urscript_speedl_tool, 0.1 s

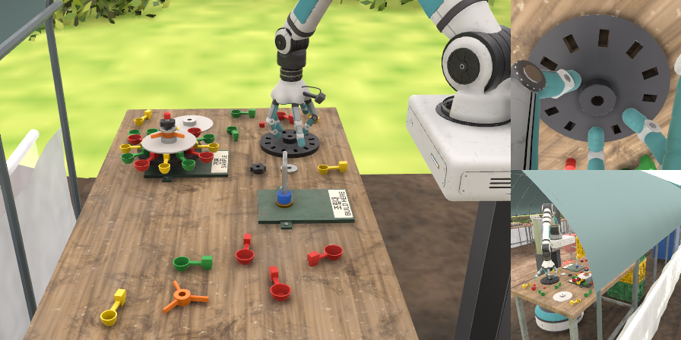R 92 679 1557, 0 100 0, -99 0 12, 57, tips 0 -36 146, 111 -36 131, 22 30 146, -21 30 146, -112 -36 129. Base. Camera 722, 0 46 89, 100 1 0

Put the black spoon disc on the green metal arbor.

speedl(in_tool([0.010, -0.004, -0.008, 0.00, 0.00, 0.00]), a=5)
rq_move(162)
set_thumb([0.000, 0.000, 0.000])
set_index([0.000, 0.000, 0.000])
set_middle([0.000, 0.000, 0.000])
set_ring([0.000, 0.000, 0.000])
set_little([0.000, 0.000, 0.000])
set_base([0.000, 0.000, 0.00])
